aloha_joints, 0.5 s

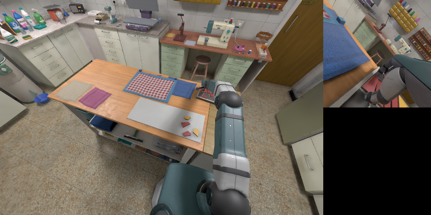R joints -7 68 57 8 -6, 841 102 44, 18 -4 -98, 97 19 17, 32, tips 15 14 125, 15 78 126, 6 44 69. Torso joints 708. Base. Head 19 53. Camera 10 198 772, 57 20 -80, 33 -94 0
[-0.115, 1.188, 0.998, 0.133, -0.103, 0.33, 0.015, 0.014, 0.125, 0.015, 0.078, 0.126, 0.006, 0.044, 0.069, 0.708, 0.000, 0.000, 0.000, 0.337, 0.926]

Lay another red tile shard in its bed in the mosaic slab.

[-0.115, 1.191, 0.994, 0.132, -0.103, 0.31, 0.015, 0.015, 0.125, 0.015, 0.077, 0.126, 0.006, 0.044, 0.070, 0.709, 0.000, 0.000, 0.000, 0.337, 0.926]
